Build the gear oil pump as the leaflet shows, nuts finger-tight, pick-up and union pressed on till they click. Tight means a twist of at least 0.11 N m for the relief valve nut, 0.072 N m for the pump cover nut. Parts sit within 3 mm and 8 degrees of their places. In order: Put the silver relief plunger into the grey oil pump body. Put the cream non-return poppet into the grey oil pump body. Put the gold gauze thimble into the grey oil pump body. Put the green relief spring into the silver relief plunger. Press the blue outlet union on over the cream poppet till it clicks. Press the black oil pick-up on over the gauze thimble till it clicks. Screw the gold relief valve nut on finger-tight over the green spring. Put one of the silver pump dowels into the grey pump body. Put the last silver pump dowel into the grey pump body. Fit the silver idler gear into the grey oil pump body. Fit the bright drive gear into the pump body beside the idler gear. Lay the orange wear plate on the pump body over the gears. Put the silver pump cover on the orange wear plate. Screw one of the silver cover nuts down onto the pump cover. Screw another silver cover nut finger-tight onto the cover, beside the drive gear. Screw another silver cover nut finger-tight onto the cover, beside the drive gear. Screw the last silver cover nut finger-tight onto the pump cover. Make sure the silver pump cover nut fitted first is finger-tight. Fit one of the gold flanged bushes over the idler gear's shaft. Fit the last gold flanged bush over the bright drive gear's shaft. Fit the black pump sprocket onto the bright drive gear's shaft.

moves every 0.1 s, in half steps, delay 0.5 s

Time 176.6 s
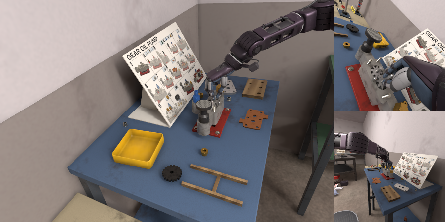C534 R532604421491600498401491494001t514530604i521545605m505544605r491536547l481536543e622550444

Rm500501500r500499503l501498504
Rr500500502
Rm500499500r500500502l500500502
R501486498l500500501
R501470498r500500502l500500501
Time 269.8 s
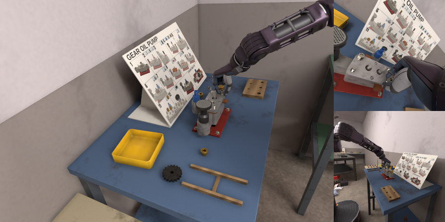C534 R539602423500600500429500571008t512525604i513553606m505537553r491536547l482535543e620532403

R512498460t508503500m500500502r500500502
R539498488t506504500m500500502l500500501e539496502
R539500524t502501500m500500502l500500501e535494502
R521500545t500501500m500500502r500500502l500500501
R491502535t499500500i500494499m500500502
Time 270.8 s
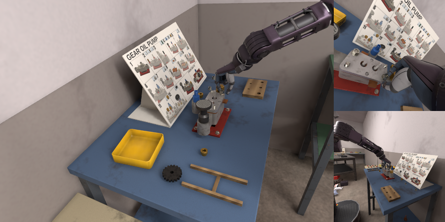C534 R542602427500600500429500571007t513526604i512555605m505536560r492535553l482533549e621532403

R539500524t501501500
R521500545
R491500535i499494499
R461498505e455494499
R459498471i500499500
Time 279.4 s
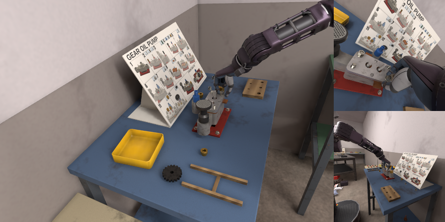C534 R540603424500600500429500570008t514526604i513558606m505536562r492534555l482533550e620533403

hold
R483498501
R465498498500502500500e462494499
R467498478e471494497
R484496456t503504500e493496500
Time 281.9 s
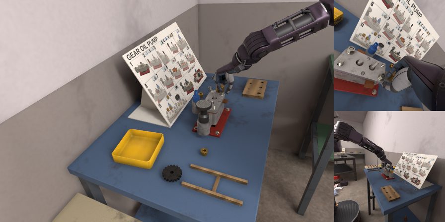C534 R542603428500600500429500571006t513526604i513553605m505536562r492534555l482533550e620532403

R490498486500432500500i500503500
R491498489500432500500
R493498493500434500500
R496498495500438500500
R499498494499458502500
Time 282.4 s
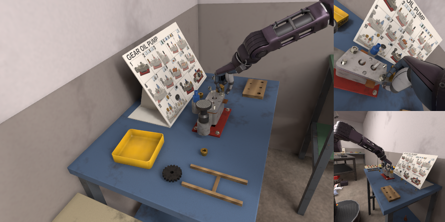C534 R541603428500600500422500562008t512524605i513554605m505536562r492534555l482533550e620532403

R501498496501480503500
hold
hold
hold
Rt500506500i500495500
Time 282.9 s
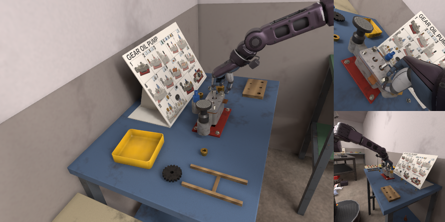C534 R539603426501600500401501512011t512523605i513556605m505536562r492534555l482533550e619533403

R499498497498500499500
Rt500506500i500494500
Rt500501500i500494500
Ri500494500
Rt500503499i500498499
Rt502515495i502489495m500500499r500500499l500500499
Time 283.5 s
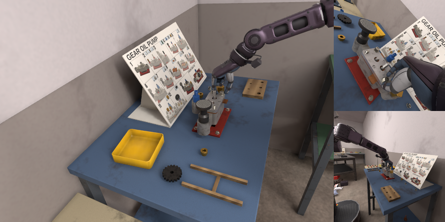C534 R539603426500600500400500508007t512525605i513554606m505536562r492534555l482533550e619534403

R502498497500506500500t503525490i504480490m500500497r500500497l501500498
R502498497500518500500t504530486i505474486e504484501
R499498497502526501500m500500497l501501498
R499496497502530501500t504528487m500500497r500500498l501500498
R499496497500530500500r500500498l500500498e503494502
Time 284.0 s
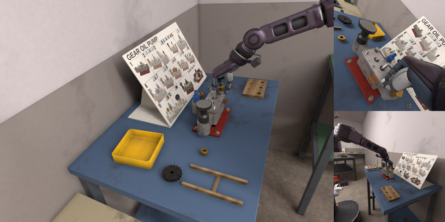C534 R539603426500600499400500508004t512526605i513549606m505536562r492534555l482533550e619535403

R499498497501530498500t506528487m500500497r500500498l500500498
R501498498501530498500
R501498498500530500500t508528487m500500498r500500498l500500498
R501498498500532500500
R501498498500532500500t509528487m500501498r500501498l500501499
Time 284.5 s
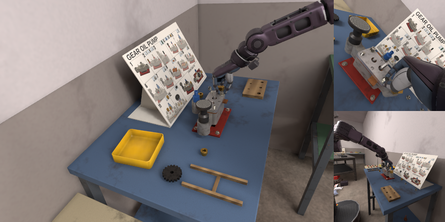C534 R539603426500600499403500525001t510529604i514548605m506537557r492534552l483533547e619532403

R501498498500526500500
R501498498500498500500
R501498498t512528487i504476487r500501499l500501499
hold
hold
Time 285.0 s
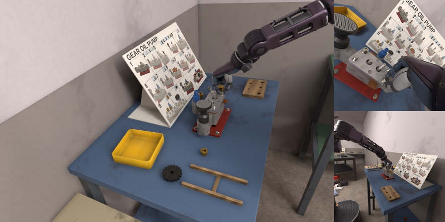C534 R539603426500600500413500550000t508529604i515547605m506537555r492534549l482533544e619531403

Rt513528487r499501499
hold
R501498498500502500500
R501498498500504500500
R502498497500506500500t512529486i505477488
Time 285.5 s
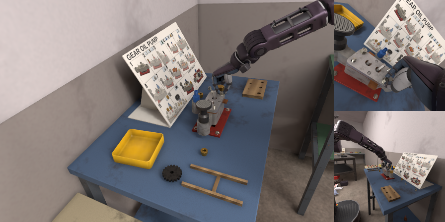C534 R539603426500600499414500551001t508529604i514547605m506538553r492535547l482535543e619531403

R502498497500506500500
hold
hold
R499498497500502500500t511526488i504479489
Rt505512496i502490496
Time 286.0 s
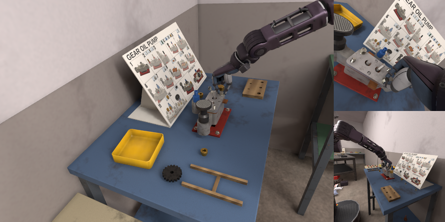C534 R539603426500600499415500553001t510528604i514547605m506538553r491536547l482535543e619531403

Rt500499500i500501500
Rt500497500i499502500
Rt500496500i499504500
Rt502494500i499507500m500499502r500500501l500500501
Rt502496500m500500504r500498505l500498505
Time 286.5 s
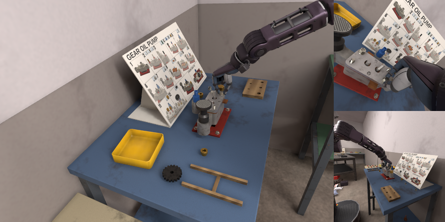C534 R539603426500600499416501555002t511528604i514548605m506538553r491536547l482535543e619531403

Rt502498500m500498505r500499504l500499504
Rm500500506l501498503
Rt501501500r501498503l501499502
Rr501498503l501499502
Rm500500502l500500502
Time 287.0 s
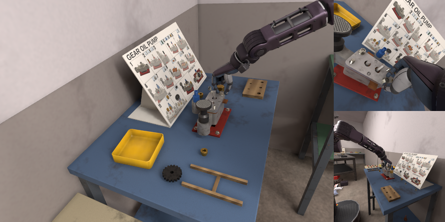C534 R539603426500600499416501555010t511523604i513554605m506537554r491536547l481535543e619531403

hold
Rr500501501l500500501
Rr499501502
hold
hold
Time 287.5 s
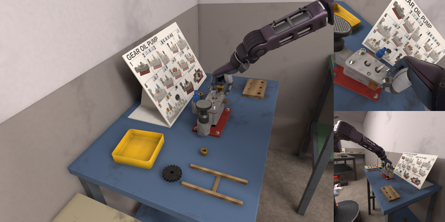C534 R539603426500600499416501555012t512522604i513557605m506537561r492533554l482532549e619531403

R502498497502482501500
R504498498503464499500
R504498498503456499500
R501498498500458500500
R499498497499472502500
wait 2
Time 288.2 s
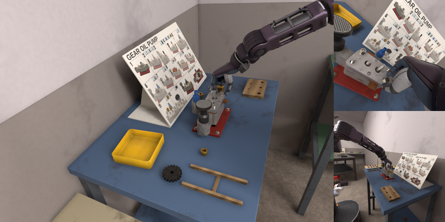C534 R539603426500600499414500552011t512522604i513557605m506536562r491534556l482532550e619531403

hold
hold
hold
R502500497
hold
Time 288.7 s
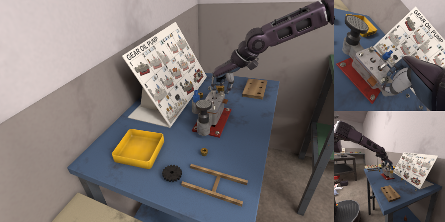C534 R539603426499600500404500526011t512522604i513557605m506536562r491534556l482532550e620532403

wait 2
R501500496501498498500t500505500i500495500
R499500497
Ri500495500
R499498497500498500500t500504500i501495500
Rt500504500i501495500
Rt500501500i500497500
Rt501510497i501489496m500500499r500500499
Rt503520492i504480491m500500497r500500497l501501498
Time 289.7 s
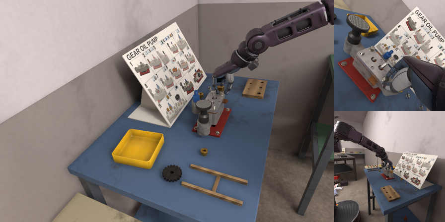C534 R539603426500600500403500526006t513526604i513553605m506536562r491534556l482532550e620532403

Rt504527487i506473486
Ri505475486m500500497
Rt503527487i505474486m500500497r500500498l500500498
Rr500500498
Rm500500497r500500498l500500498
Rr500500498l501501498
hold
R499496494m500500498r500501498l500501498
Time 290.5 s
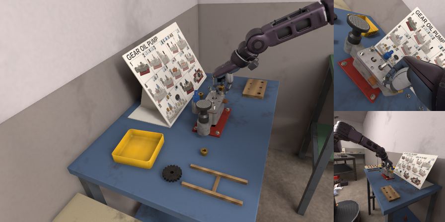C534 R539603426500600500403500525001t513530604i513549605m506537559r491534553l482533548e620532403

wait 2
R499496494500512500500m500501499r500501498l500501499
R499496494500524500500
R499496497500530500500
R499496497500530500500
R499496497502530501500t506527487r500501499
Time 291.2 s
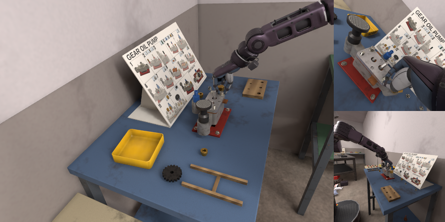C534 R539603426500600500403500525001t513530604i514549605m506537554r492534549l482534544e620532403

R499496497502530501500
R499496497502530501500
R499496497500530500500
R499496497500530500500t509527487
R501496498501530498500
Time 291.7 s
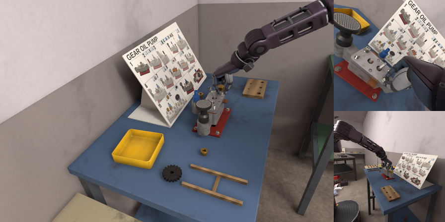C534 R539603426500600500410501544001t510530604i514549605m506538553r492535547l482535543e620531403

R501496498501530498500
R501496498500528500500t512527487i504475487
R501496498500522500500
R501496498500516500500
R502498497500500500500t515527487
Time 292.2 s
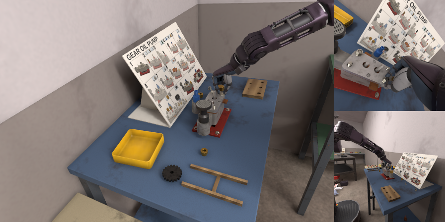C534 R539603426500600500425500566000t508530604i515548605m506538553r492536547l482535543e619532403

R502498497
hold
Rt516528486i505476488
hold
hold
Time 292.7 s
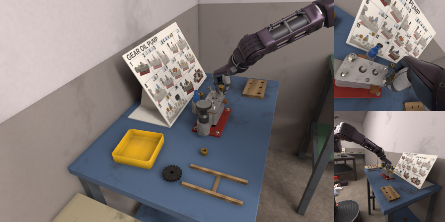C534 R539603426500600500438500579000t507530604i514547605m506538553r492536547l482535543e616532402

R501498498500502500500
R501498498500506500500
R501498496500508500500
R501498496500510500500
hold
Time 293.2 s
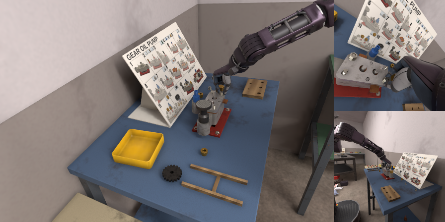C534 R539603426500600500436500577001t509529604i513548605m506538553r492536547l482535543e617532402

Rt515528486i505476488
hold
hold
Rt512521491i503482492
Rt504506498i501495498
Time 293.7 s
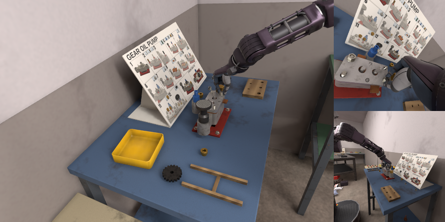C534 R539603426500600499440500580001t509529604i513548605m506538553r492536547l482535543e616532402

Rt500499500i499501500
R499498497t500496500i499503500
Rt501494500i499505500
Rt503493500i499507499m500499504r500500501l500500502
Rt503496500i499505499m500499503r500498505l500498504
Ri499502500m500499506r500499504l501498505
Rt501501500m499500505r500499506l500499503
Rm499500503
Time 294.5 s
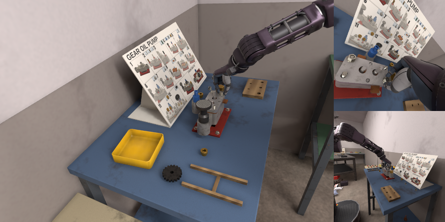C534 R539603426500600499440500580005t509526604i514551606m506538553r492536547l482535543e616533402

Rm500500502r500499504l500500501
Rm500500502r500500502l500500501
Rr500500501l501499502
hold
hold
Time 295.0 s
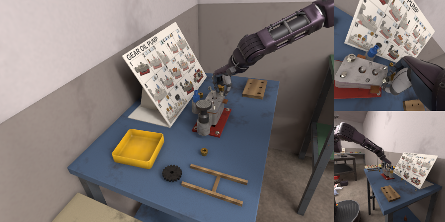C534 R539603426500600499440500580012t512522604i512557605m505536560r492534553l482534548e616533402

hold
hold
hold
R501498498
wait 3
R501490498
R501476498
R501454498
R501438496
R501444496
R501462498
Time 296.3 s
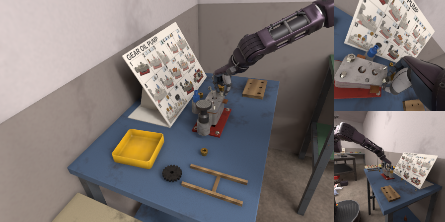C534 R539603426500600499440500580011t512523604i512557605m505536562r492534555l482533550e616532402

hold
R499494497
hold
hold
B502497500
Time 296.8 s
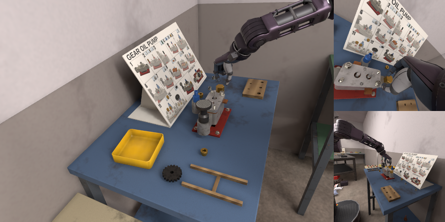C534 R539592426500600499440500580011t512523604i512557605m505536562r492534555l482533550e619529403

B508488500
B515475500
B523463500
B528456500
B531451500
B530452500
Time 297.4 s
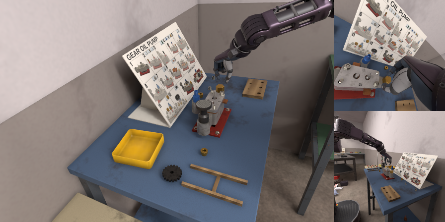C534 R539590426500600500440500580011t512523604i512557605m505536562r492534555l482533550e619529403

B528455500
B523463500
B516474500
B508488500
hold
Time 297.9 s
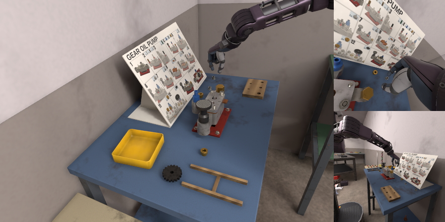C534 R536591450500600499440501580011t512523604i512557605m505536562r492534555l482533550e616529426

hold
hold
hold
hold
hold
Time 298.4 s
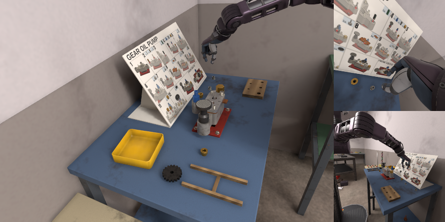C534 R534591470500600499440501580011t512523604i512557605m505536562r492534555l482533550e614529446

hold
R502504504500502500500t500497500i500502500
R506516516500504500500
R515540543500508500500i500502500
R522560568502514501500t501499500
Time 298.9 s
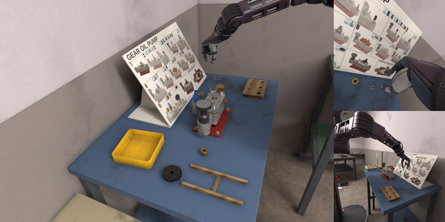C534 R534591469500600499440501580011t512523604i512557605m505536562r492534555l482533550e614529445

R526576587502518501500
R529582594502520501500
R529580591502520501500
R527572583503518499500
R519550558503512499500
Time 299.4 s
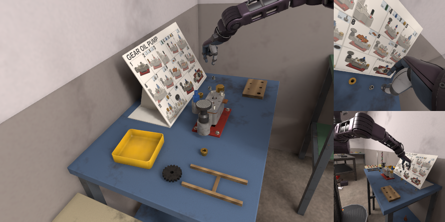C534 R535594473500600499443501582015t512520604i513559605m505536562r492534555l482533550e613530446

R511528534502508501500
R506510513502504501500e486506496
hold
hold
hold
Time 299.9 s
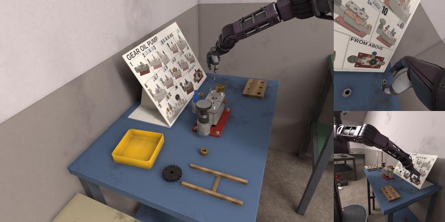C534 R542614495500600499456501590015t513520604i513559605m505536562r492534555l482533550e605540444

R501502498
R501508498500502500500
R501516498
R501522498
R502526497
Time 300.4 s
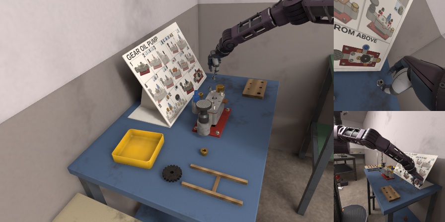C534 R543618500500600500459500591015t513520604i513559605m505536562r492534555l482533550e602542444

R502524497
R501518496
R499508497
hold
hold
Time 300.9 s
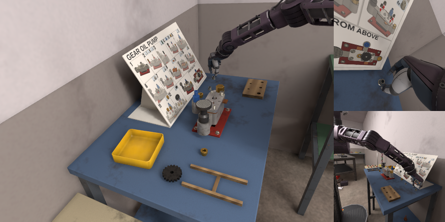C534 R543621500500600500460500592015t513520604i513559605m505536562r492534555l482533550e600544443

hold
hold
hold
hold
hold
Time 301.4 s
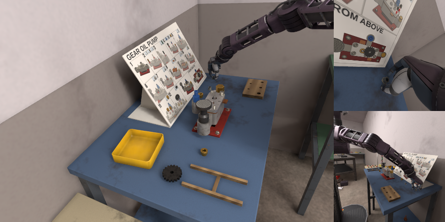C534 R543625500500600500460500592015t513520604i513559605m505536562r492534555l482533550e598547442

R502498497t500504500i500495500
hold
R502498497i500494500
Rt500503500i501494500
Rt500503500i501494500
Ri501494500
Rt499503500i500494500
Rt500499500i500498499
Rt501504499i501495498r500500499
Rt501509497i501491496m500500497r500500497l500500498
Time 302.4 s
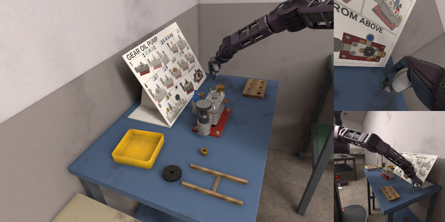C534 R544625500500600500460500592007t513524604i513552606m505536562r492534555l482533550e599547442

Ri501492497
Rt500510497l501500498
Rm500500497r500500498l501501498
Rt501509498r500500498
Rm500500497r500500498l500500498
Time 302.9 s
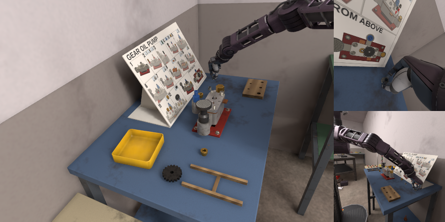C534 R544625500500600500460500592004t513525604i514547605m505536562r492534555l482533550e599547442

R502494497
R502488497m500500498r500500498l500500498
R499472490500496500500
R494452479500488500500m500500498r500500498
R488430461500474500500
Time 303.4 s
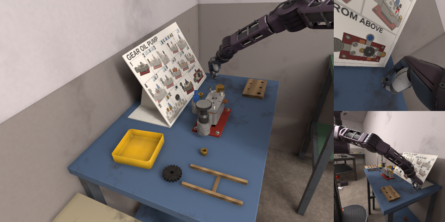C534 R544625500500600500460500592003t512526604i513547605m505537557r492534551l483534546e599547442

R480414436500456500500
R476406417500442500500m500501499r500501499l500501499e562446512
R473408407500434500500
R470418401498430499500
R470436401498428499500
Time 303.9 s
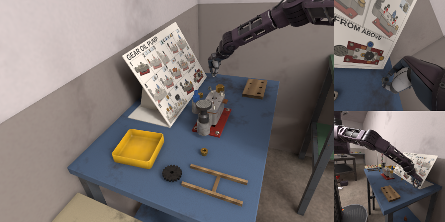C534 R543619498500600500455500590003t513526604i513547605m505537554r492534549l482533544e602543443

R469458402498428499500m500500499r499501499l500501499
R469478402497428501500
R469492402497428501500
R469498402498430499500
R469500402498430499500e468502501
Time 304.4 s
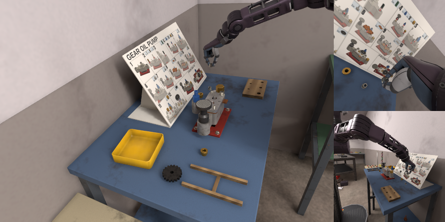C534 R536597477500600501417500555004t513526604i513547605m505538553r492535548l482534543e616532446

R467500401497430501500e461502501
R482504404499426502500e466510497
R508512405500416500500e475520498
R527520419498422499500e487520498
R531528442497442501500e491518499
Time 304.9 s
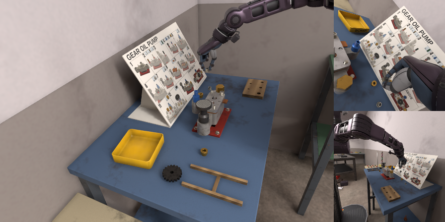C534 R529593454501600501400501497004t513526604i513547605m505538552r491535547l482535542e615531446

R524526468497466501500
hold
hold
hold
hold
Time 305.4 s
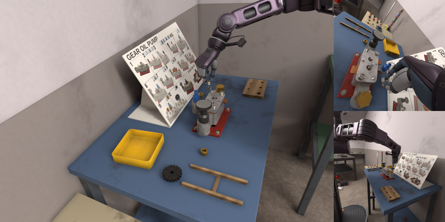C534 R528596432500600501422501437004t513526604i513547605m505538552r491535547l482535542e608534445

hold
R501500498
R501502498
hold
hold
R499498497
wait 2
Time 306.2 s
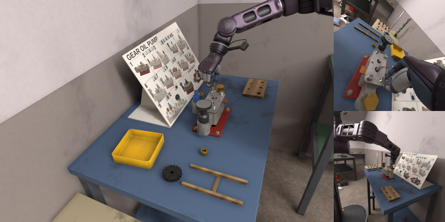C534 R531599430500600500429500430004t513526604i513547605m505538552r491535547l482535542e608535445

R498500496497498498500
R498504496494498498500
R498508496494500498500
R499510497
R499510497
R501508498
hold
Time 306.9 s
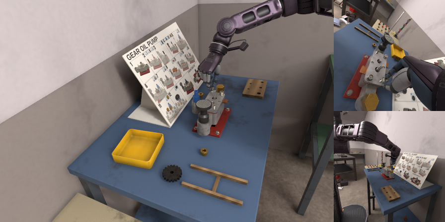C534 R530599430501600498429499429004t513526604i513547605m505538552r491535547l482535542e608536445

hold
R499500497
hold
hold
R501500498500526500500
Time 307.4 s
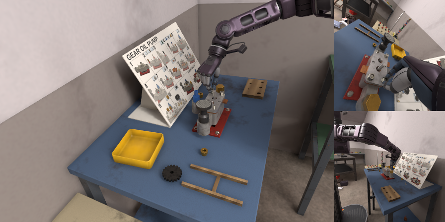C534 R530602430501600496429498430003t513527604i513548605m505538552r491535547l482535542e607537445

R500500500500552500500
R502500501502566501500
R500500500503566499500
R500500500500566500500
R500500500499564502500
R499500497499542502500e506490502
hold
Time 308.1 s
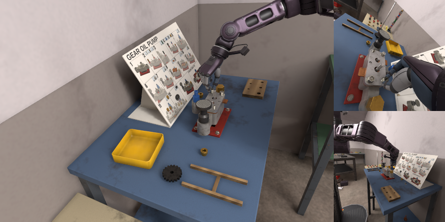C534 R530602430501600496415498447003t513527604i513548605m505538552r491535547l482535542e610536445

hold
hold
R499500497504500498500t502506498i501494498
R499500494508500496500t500502500i500498500
R502498479t500499500i500501500
